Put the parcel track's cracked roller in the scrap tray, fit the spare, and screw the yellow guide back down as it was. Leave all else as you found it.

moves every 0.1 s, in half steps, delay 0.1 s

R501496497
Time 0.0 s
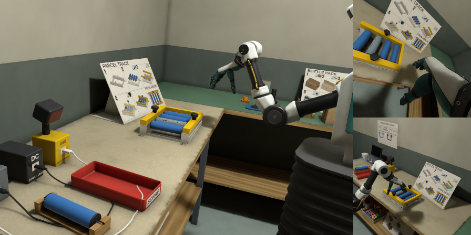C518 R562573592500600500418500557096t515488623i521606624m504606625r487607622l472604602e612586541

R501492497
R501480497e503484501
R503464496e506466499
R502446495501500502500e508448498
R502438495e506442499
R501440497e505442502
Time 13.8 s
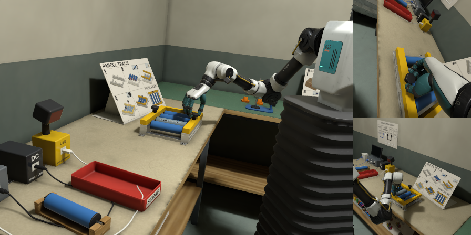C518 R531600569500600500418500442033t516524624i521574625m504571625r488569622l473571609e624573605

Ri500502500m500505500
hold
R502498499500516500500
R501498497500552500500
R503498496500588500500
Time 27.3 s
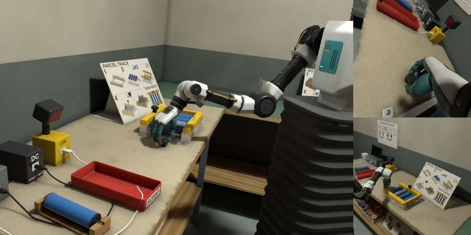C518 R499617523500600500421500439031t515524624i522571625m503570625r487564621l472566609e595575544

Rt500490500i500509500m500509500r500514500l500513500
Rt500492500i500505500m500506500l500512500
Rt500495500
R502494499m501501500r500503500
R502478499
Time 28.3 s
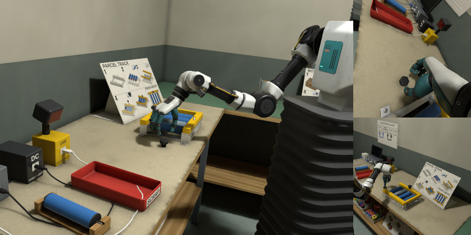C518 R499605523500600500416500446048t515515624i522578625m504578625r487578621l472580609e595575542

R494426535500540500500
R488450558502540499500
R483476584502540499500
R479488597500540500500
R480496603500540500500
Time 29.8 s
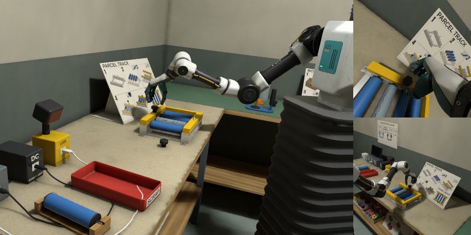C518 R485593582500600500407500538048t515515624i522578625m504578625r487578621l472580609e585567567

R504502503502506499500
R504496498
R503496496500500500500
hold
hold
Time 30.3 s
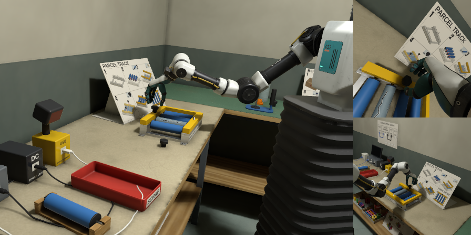C518 R485595583500600500409500541048t515515624i522578625m504578625r487578621l472580609e584567567

R503498501501494502500t500501500
R504502500501488502500
R504508500500484500500
R504514500500482500500t500506500i499494500m500494500r500494500l500495500
R504520500t500503500i499498500m500499500l500494500
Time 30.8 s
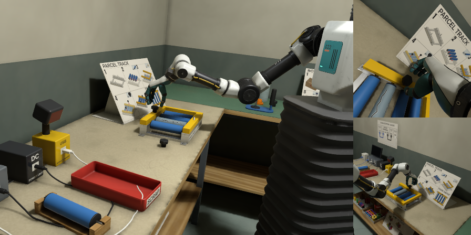C518 R485597583500600500405500532045t515517624i521577625m504577625r487577621l472580609e586568569

R504522500500494500500t501515498i499493499m500496499l500494500
R504514498500502500500t500504500i500495500m500495500r500495500l500496500
R504504498500506500500t500503500m500495500r500495500l500495500
R501498497500502500500t500496501i500502501m500496501l500495500
R502498499500490500500i500502500m500495500r500497500
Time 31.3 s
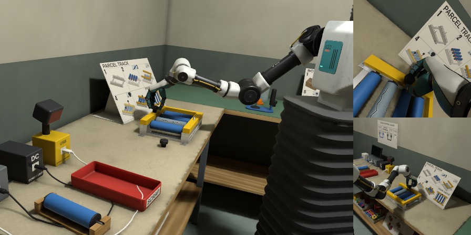C518 R485600583500600500405500532033t515523624i521572626m504571625r487569621l472571609e587569569

R502498499500460500500t501511498i500493499m500497499r500497500l500497500
R503496501501430502500t502527492i500484496m500494497r500499500l500499500
R503494501500412500500t503537486i500479494m500492496r500498500l500498500
R500494500498406501500t502532487m500492497
R499494498498406501500t502530488m500491497r500497500l500497500
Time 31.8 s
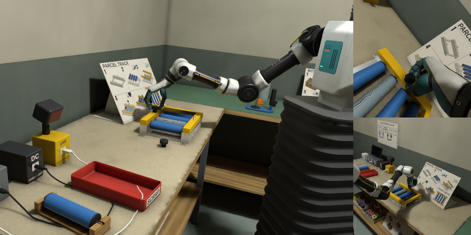C518 R485600584500600501401500488027t516527624i522571625m504568624r487566621l472568609e587567576

R499494498498410501500t501522493i499485496m500493498r500499500l500499500
R499492498499440503500t500508498i499495499m500498499
Rt500499500i500501500m500501500r500503500l500503500
Rt500497500i500503500m500504500r500505500l500505500
R503494496500500500500t499496500i500505500m500506500r500507500l500507500
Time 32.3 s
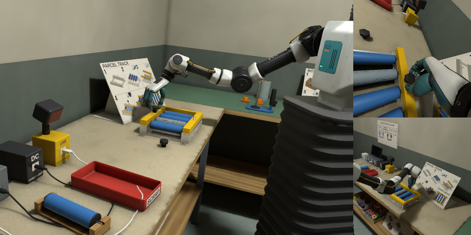C518 R485600584499600500419499442031t517524624i522572625m504569624r487567621l472569609e581558582

Rt499493500i500507500m500507501r500510500l500511500
Rt499493500i499503500r500508500
Rt499495500m500503501
hold
hold
R504496498500506500500
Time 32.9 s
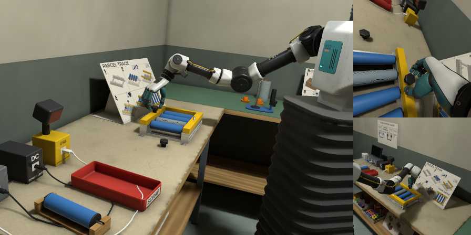C518 R485600583499600500419499442044t515517624i521577625m503576625r487577621l472579610e581558582

R504496500500536500500
R504498498500572500500
R505498497500598500500
R504494495500608500500
R503494496502612499500
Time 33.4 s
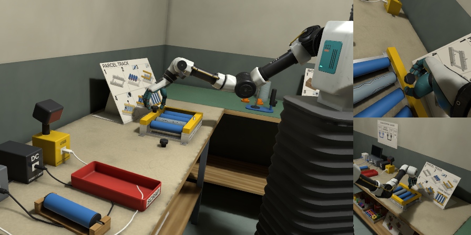C518 R485600584500600500401500485045t515517624i521577625m504576626r487577621l472579609e587567577

R502496495502614499500
R503496496503616501500
R503496496503618501500
R523494501503592501500
R557494509502550499500
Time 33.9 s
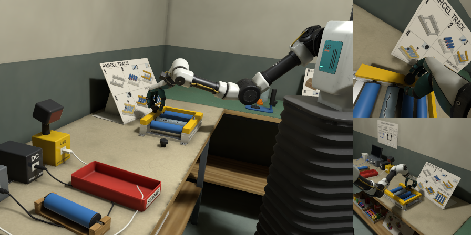C518 R485600583500600499429500570045t515517624i521577625m504576626r487577621l472579609e582566560

R552496495502516499500
R504496461
R449494439
R419496437
R427496460i502488500m501501500
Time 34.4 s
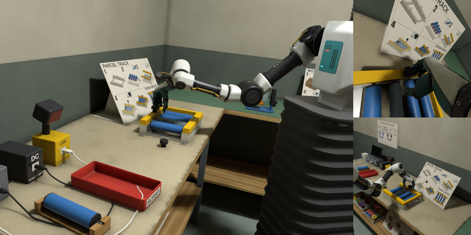C518 R489600581500600501440499580050t515517624i518587626m503576626r487577621l472579609e583567557

R470498516i501492499m502492498
R526498561i500499500m501496499
R573496565m500499500r501497500
R592494528r500499500
R550496478
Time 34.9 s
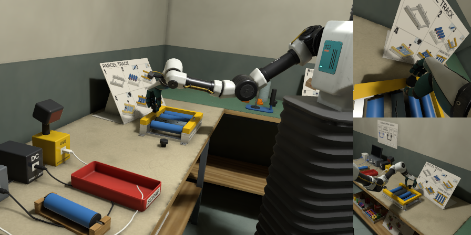C518 R485600584500600501439500579044t515516624i521576625m504576625r487577621l472579609e581564559

R487494441
R433494429r500501500
R412496436
R435496476i502487499
R486498537i501495499m502491498
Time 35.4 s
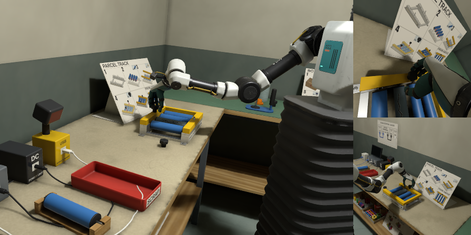C518 R484600578500600501440499580051t515516624i520580626m502584626r487580622l472579609e579562554

R543498568i501499500m500498499r501495500
R583494554i500501501
R583494508r500499500
R530494464i500501500
R468494435
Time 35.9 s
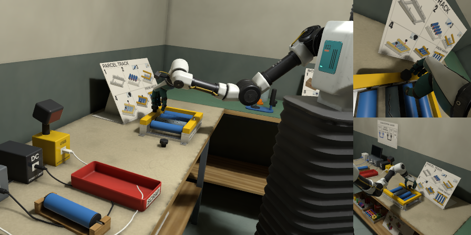C518 R491600585500600500439500579045t515516624i521576626m504576625r487577622l472579609e586569561

R425494431
R413494442i502493500
R451496492i502488500m502494500
R501498549i500496500m502492500
R556496568i500499500m501498500r501495500
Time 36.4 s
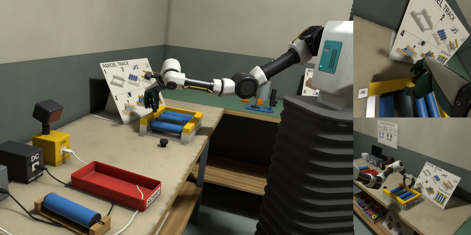C518 R480600576501600500439500579046t515516624i521577626m504578625r487581622l472579609e576558553

R589492544i500501500m500501500r500499500
R570494495m500501500
R511494453i500501500r500501500
R450494431
R419496432
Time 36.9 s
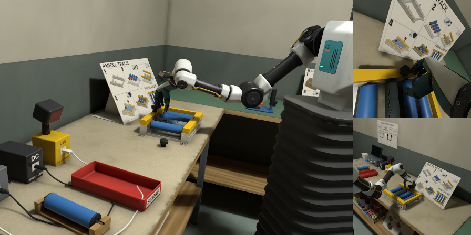C518 R491600582500600501439499580048t515516624i519582626m504577625r487577622l472579609e584567557

R422496455i502489500
R465498512i501491499m501492499
R518498560i500498499m500495499r501495499
R569494566i500501500m500499500r501496500
R591492531r500499500
